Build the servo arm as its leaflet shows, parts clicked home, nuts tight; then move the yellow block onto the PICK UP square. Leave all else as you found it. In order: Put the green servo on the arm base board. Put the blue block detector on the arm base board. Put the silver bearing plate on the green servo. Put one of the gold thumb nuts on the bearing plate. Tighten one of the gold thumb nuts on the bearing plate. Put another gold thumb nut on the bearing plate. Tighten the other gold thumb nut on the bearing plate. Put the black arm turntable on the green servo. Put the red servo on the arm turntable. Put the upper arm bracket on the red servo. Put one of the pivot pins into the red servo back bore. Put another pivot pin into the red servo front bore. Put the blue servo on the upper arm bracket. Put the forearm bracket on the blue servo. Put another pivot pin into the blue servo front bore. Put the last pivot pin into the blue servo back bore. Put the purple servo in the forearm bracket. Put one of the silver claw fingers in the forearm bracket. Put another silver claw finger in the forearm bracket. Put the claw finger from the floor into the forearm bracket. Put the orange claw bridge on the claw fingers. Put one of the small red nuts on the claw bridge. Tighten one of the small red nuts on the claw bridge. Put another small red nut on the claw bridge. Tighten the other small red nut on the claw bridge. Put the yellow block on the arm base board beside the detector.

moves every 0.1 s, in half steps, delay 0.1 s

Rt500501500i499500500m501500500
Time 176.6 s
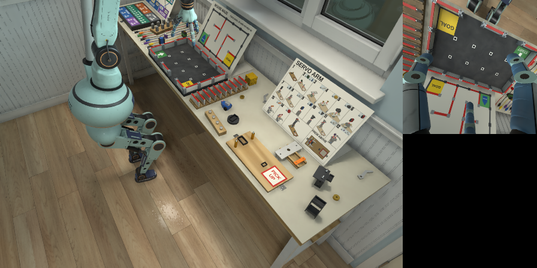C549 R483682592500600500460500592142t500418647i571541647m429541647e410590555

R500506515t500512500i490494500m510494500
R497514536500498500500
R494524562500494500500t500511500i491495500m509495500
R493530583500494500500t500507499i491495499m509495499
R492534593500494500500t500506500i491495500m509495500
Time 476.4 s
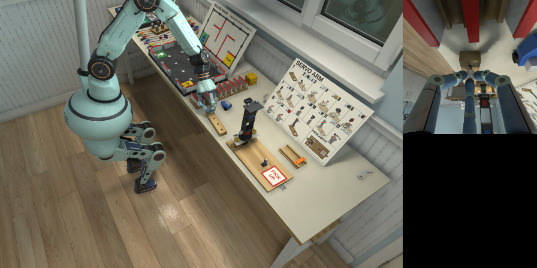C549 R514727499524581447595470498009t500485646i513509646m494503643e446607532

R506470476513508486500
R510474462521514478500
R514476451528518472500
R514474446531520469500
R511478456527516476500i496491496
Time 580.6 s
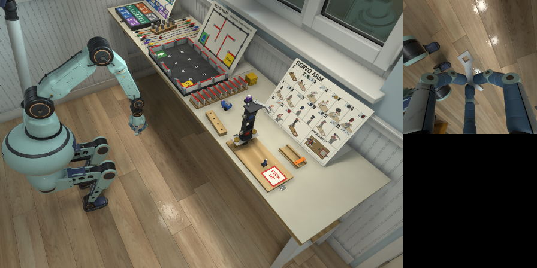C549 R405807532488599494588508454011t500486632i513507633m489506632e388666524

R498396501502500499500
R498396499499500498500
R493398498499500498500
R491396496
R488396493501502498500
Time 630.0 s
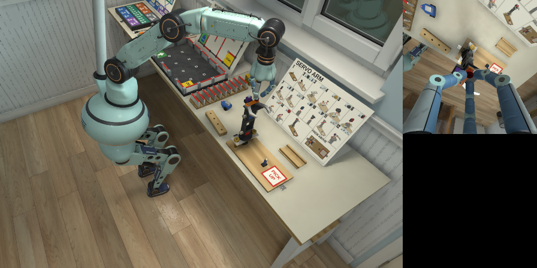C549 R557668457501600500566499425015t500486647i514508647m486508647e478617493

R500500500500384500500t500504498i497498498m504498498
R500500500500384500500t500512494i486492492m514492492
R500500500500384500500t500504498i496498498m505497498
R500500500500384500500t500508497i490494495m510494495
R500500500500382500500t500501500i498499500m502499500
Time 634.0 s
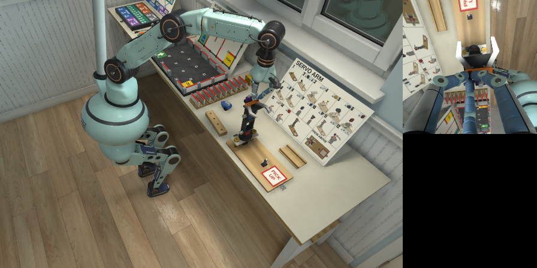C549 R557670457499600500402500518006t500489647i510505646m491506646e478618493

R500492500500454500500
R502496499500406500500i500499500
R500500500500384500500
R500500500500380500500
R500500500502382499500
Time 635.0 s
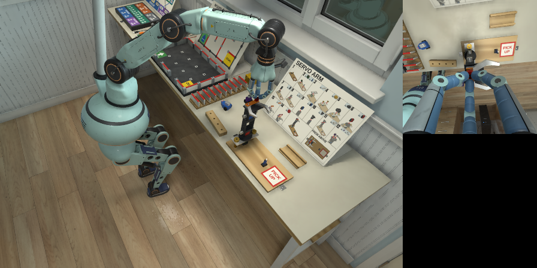C549 R557668457500600500502500400006t500489647i510506647m490505646e478617493

R500500500500382500500
R500500500500382500500
R500500500500380500500
R500500500500380500500
R500500500500382500500
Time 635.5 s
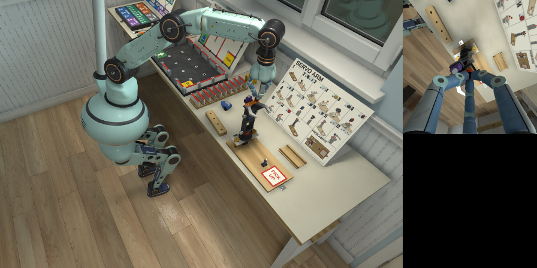C549 R557668457500600500591500459006t500489647i510506647m490505646e478618493

R500502500500382500500
R500502500500382500500
R500500500500384500500
R500500500500380500500
R500500500500380500500
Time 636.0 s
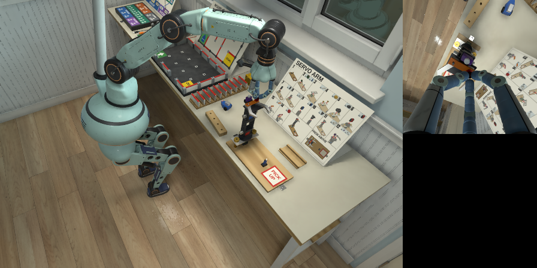C549 R557668457500600500584500554006t500489647i510506647m490505646e478618492

R500500500500382500500
R500500500500390500500
R500500500500430500500
hold
hold
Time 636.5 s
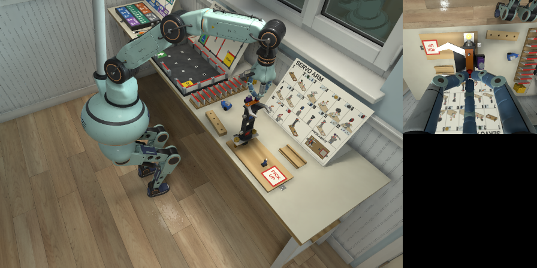C549 R557669457499600500501500600006t500489647i510506647m490505646e479618492

hold
R500506500
R500512500500508500500
R500510500500550500500
R500504500500594500500
R500504500500614500500
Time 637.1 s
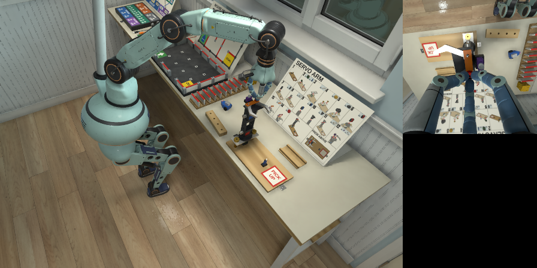C549 R557670457500600500517500599006t500489647i510505647m490505646e478618493

R502504499500620500500t500499500i499501500
R500504500500620500500m500501500
R500504500500618500500
R500504500501622502500
R500504500502620501500m499500501
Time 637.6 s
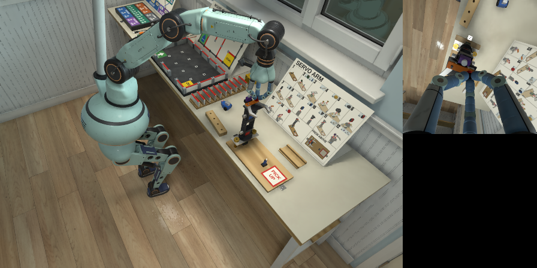C549 R557670457500600500595500530006t500489646i509506647m491506646e478617493

R500504500500620500500m499499501
R500504500500618500500
R500504500500620500500
R500504500501620502500m498499501
R500504500502620499500
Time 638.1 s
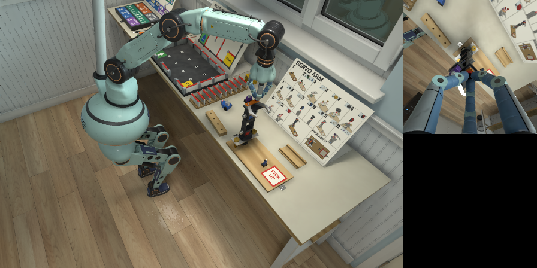C549 R557670457500600499569499427006t500489646i509506647m492506646e478617493

R500504500502620499500m498498501
R500504500500620500500
R502504501501620502500m497498501
R501504502501620502500
R500504500500620500500
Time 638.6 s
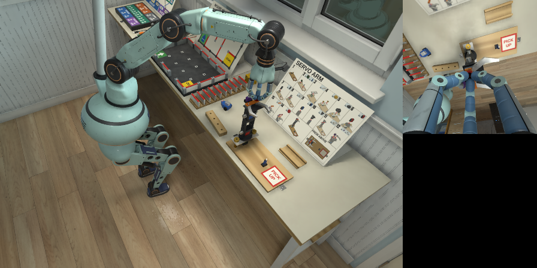C549 R557670457500600500464500407006t500489646i509506647m491506647e478618493

R501504502500620500500
R501504502500620500500
R502504499500618500500t500501500m497499501
R502502499500612500500
R502496499500570500500
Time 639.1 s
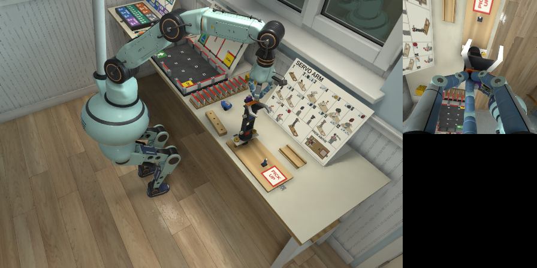C549 R557670457500600500402500480006t500489646i509506647m491505647e478617493

R501492502500518500500
R500492500500456500500m500501500
R500496500500406500500m502501499
R500500500500384500500t500499500
R500502500500382500500
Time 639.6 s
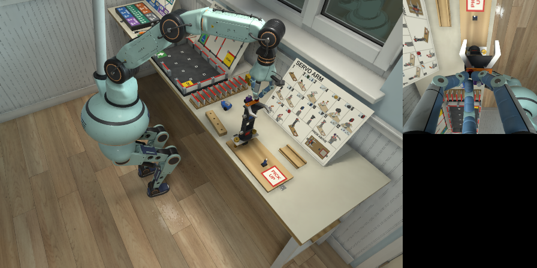C549 R557668457500600500401500486006t500490646i509506647m489505647e478618493

R500500500500382500500
R500500500500382500500
R500500500500380500500
R500500500502380499500
R500500500502382499500
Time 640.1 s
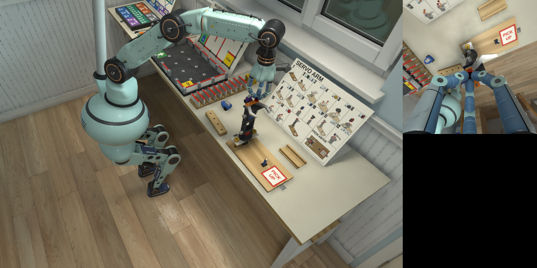C549 R557669457500600499469499405006t500489646i509506647m490505647e478618493

R500500500500382500500
R500500500499382498500
R500500500500382500500
R499500498500382500500
R500500500500382500500
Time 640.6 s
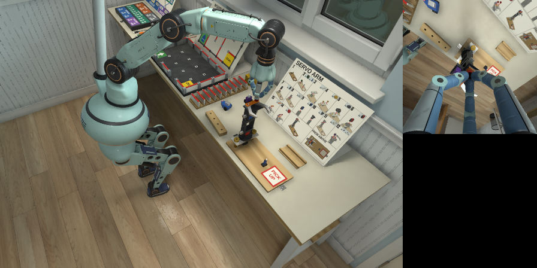C549 R557668457500600500572500431006t500489646i509506647m490505647e478618493

R500500500500382500500
R500500500500382500500
R500500500500380500500
R500500500500382500500
R500500500500382500500
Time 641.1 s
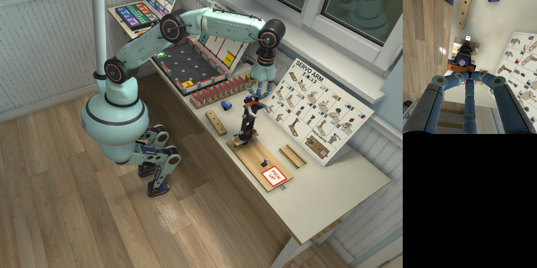C549 R557668457500600500594500535006t500489646i509506647m490505647e478618493

R500502500500382500500
R500500500500382500500
R500500500500390500500
R500500500499432498500
R500500500499476498500
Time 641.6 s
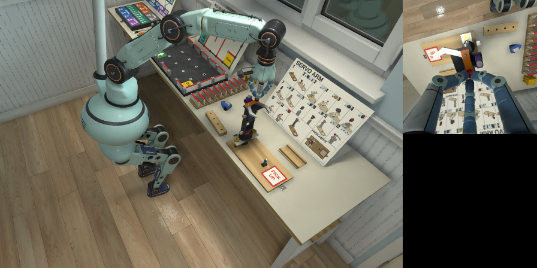C549 R557669457499600500522500598006t500489646i509506647m490505647e479618492

R500500500500496500500
R500500500
hold
R500500500
R500508500
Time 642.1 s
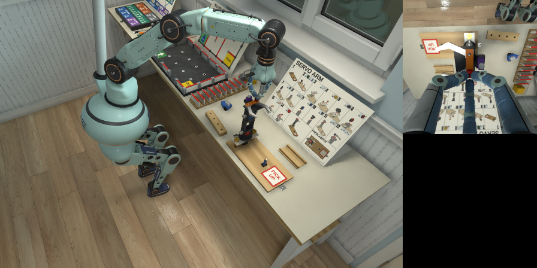C549 R557668457500600500501500600006t500489646i509506647m490505647e478618493

R500512500500508500500
R500508500500550500500
R500504500500594500500i501500500
R500504500500614500500i501500500
R500504500501620502500
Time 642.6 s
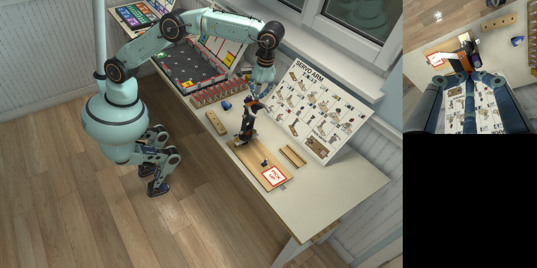C549 R557670457500600500536500593006t500489646i509506647m491506646e478617493

R500504500501620502500t500501500
R500504500500620500500
R500504500500620500500
R500504500502620499500
R500504500502620499500
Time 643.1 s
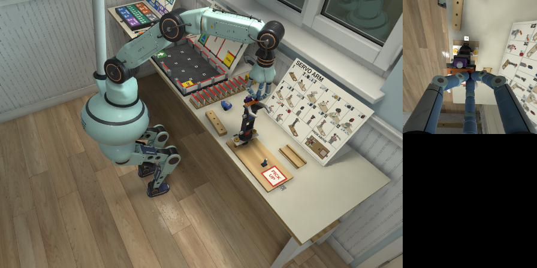C549 R557670457500600500600500497006t500489646i510506647m491506646e478617493

R500504500501620502500m499499501
R500504500501620502500
R502504499500620500500t500499501
R500504500500620500500m498499501
R501504502502620499500
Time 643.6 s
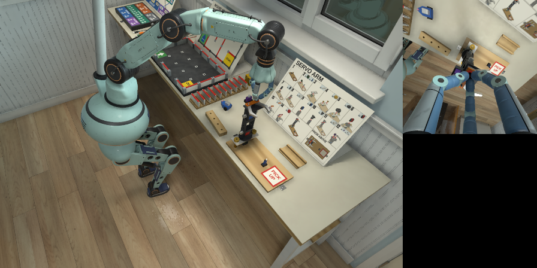C549 R557670457500600499540499409006t500489647i510505647m491505647e478617493

R501504502502620499500
R500504500500620500500i499500500m499500500
R502504499501618502500
R502504499501618502500m499501500
R500504500500620500500t500498500
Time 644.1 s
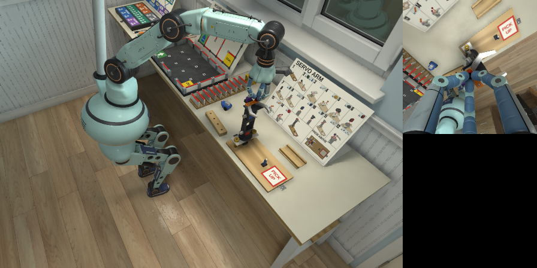C549 R557670457500600500436500423006t500490647i510506647m490505647e478617493

R500504500500620500500
R500502500501620502500
R500502500501612502500m501500500
R501496502500570500500t500501500
R501492502500518500500
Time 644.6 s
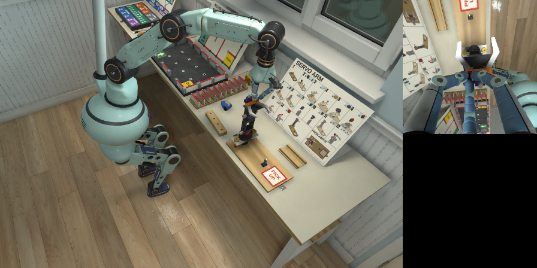C549 R557670457500600500401500511008t500488647i509505646m489506647e478618493

R500492500500456500500
R500496500500406500500
R500500500500386500500
R500500500500384500500
R500500500500384500500
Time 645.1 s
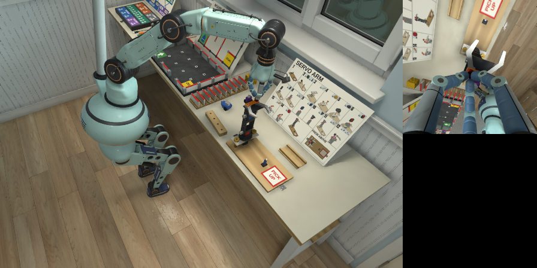C549 R557669457500600500411500454006t500489647i509506647m490506647e478618493

R500500500499380498500
R500500500499380498500
R500500500500382500500
R500500500500382500500
R500500500500384500500
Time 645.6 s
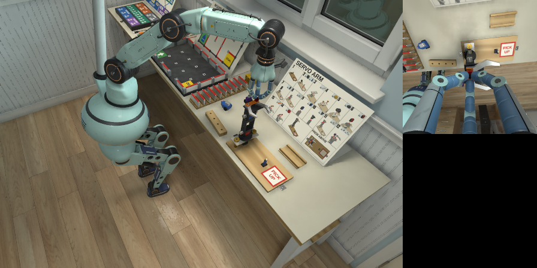C549 R557669457500600499502499400006t500489647i509506647m490506647e478617493

R500500500500382500500
R500500500500380500500
R500500500500382500500
R500500500500382500500
R500500500500382500500
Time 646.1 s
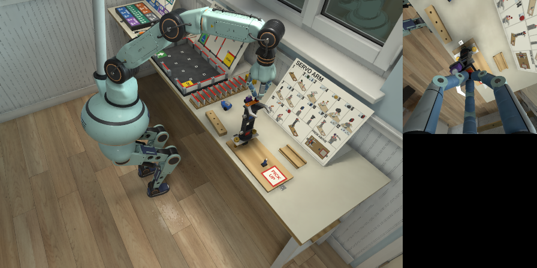C549 R557669457501600500586499449006t500489647i509506647m490506647e478617493

R499500498500382500500
R499500498500382500500
R500500500500382500500
R500500500500380500500
R500500500500382500500
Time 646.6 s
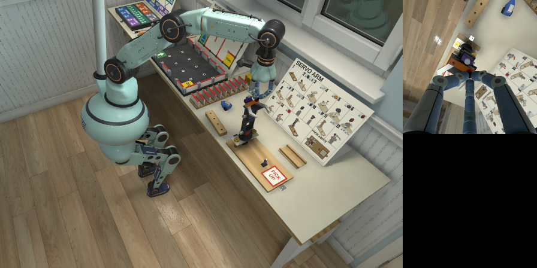C549 R557669457500600500577500564006t500489647i509506647m490506647e478618492

R500500500500384500500
R500500500499390498500
R500500500499432498500
R500500500500476500500
hold
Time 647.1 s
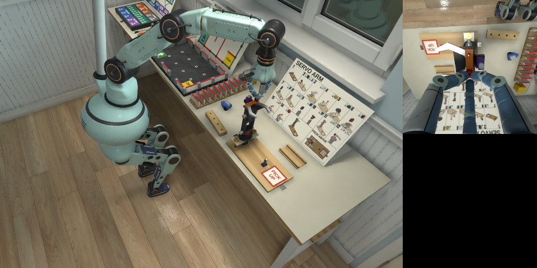C549 R557668457500600500502500600006t500489647i509506647m490506647e478618492

R500502500500500500500
hold
hold
R500506500
R500512500500508500500
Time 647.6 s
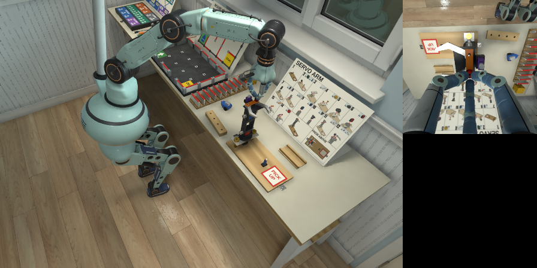C549 R557669457500600500501500600006t500489647i509506647m490506647e478618492

R502510499500550500500
R500504500500594500500i501500500
R500504500501614502500
R500504500501620502500
R502504499501620502500
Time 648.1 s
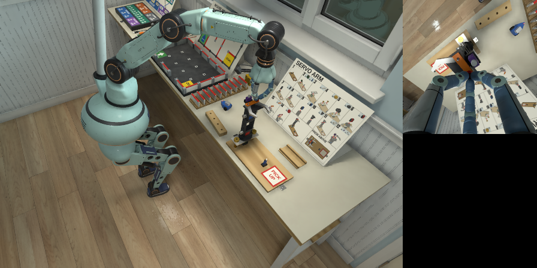C549 R557670457500600500565500576006t500489647i509505646m490506647e478617493

R500504500500620500500m500499499
R500504500500620500500i500501501
R500504500501620502500
R500504500501620502500m500499500
R500504500500618500500
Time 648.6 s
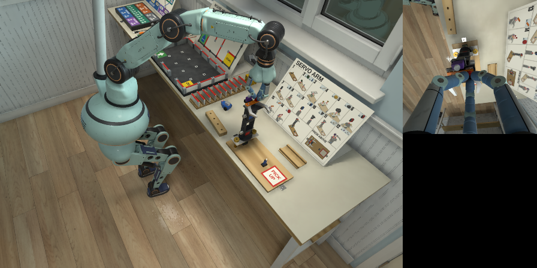C549 R557670457500600500599500485006t500489647i510505646m491506646e478618493

R500504500500620500500m500499500
R500504500500620500500
R502504499500620500500m500498500
R500504500502620499500
R500504500502620499500
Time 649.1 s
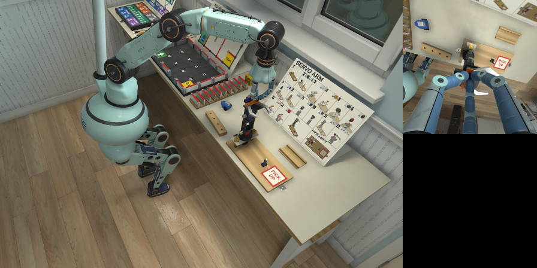C549 R557670457500600499520499402006t500489647i509505647m491505646e478617493

R500504500501620502500m500499501
R502504501501620502500i501502501
R501504502500620500500
R500504500500620500500
R500504500500620500500
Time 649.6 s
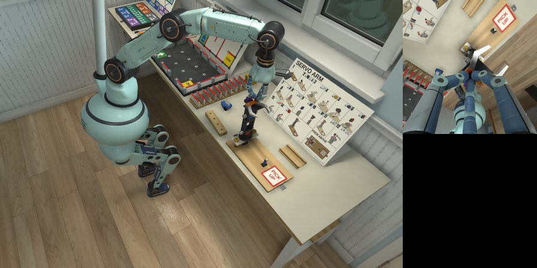C549 R556670457500600500420500440006t500489647i510506647m492505646e478617493

R502504499500620500500i500499500m498500501
R502502501501610502500i499499499
R502496501501568502500
R500492500500518500500m498500500
R500492500499456498500
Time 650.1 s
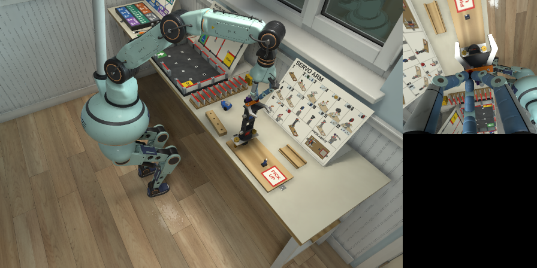C549 R557669457499600500402499521006t500489647i509506647m490505647e478618493

R500496500500406500500m500501499
R500500500500386500500
R500502500500382500500
R500500500500382500500
R500500500500382500500
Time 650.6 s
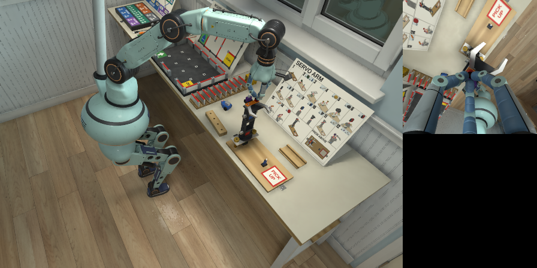C549 R557669457500600499424499436006t500489647i509506647m490506646e478618493

R500500500502382499500
R500500500502382499500
R500500500499382498500
R500500500499382498500
R500500500500380500500
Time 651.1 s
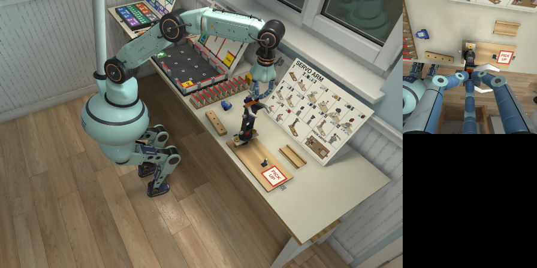C549 R557669457501600500524500403006t500489647i509506647m490506646e478617493

R500500500500380500500
R500500500500382500500
R500500500500382500500
R500500500500382500500
R500500500500382500500
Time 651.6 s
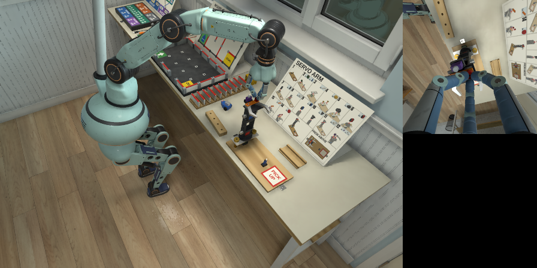C549 R557669457500600500598500480006t500489647i509506647m490506646e478618493

R500500500500382500500
R500500500500382500500
R500500500500382500500
R500500500499382498500
R500500500499382498500
